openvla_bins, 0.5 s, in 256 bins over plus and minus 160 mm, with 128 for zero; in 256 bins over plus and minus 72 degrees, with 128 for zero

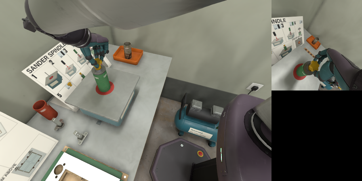R -149 -112 469, 2 60 80, 21 -78 59, 25, tips 7 27 123, 26 69 125, 5 66 124, -10 43 56, -22 41 51. Base. Camera 617, -1 -60 -80

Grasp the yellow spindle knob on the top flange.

128 126 125 128 127 127 175 123 87 134 130 156 130 128 159 132 128 128 131 127 128 131 128 128 128
